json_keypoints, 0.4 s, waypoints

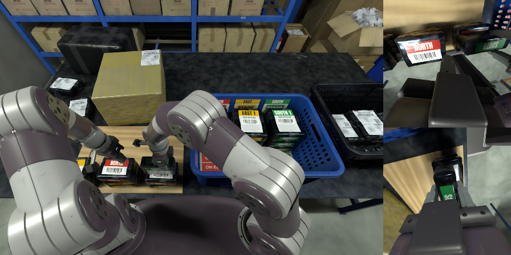R 322 117 196, -1 -2 -100, -100 2 1, 48. L 316 284 236, 1 -23 -97, -28 -94 22, 0. Base. Head 0 55. Camera 14 2 899, 57 0 -82, 0 -100 0
{"right": {"points": [323.4, 119.0, 316.0, 356.3, 116.6, 195.7, 288.6, 117.7, 196.2]}, "left": {"points": [314.8, 311.1, 352.9, 313.4, 274.2, 238.3, 318.9, 293.0, 233.9]}, "base": [0.0, 0.0, 0.000], "head": [0.002, 0.963]}

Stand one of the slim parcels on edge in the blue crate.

{"right": {"points": [312.8, 108.9, 368.3, 357.1, 106.2, 252.5, 295.0, 107.2, 245.6]}, "left": {"points": [315.1, 311.3, 352.7, 313.7, 274.4, 238.1, 319.2, 293.1, 233.8]}}
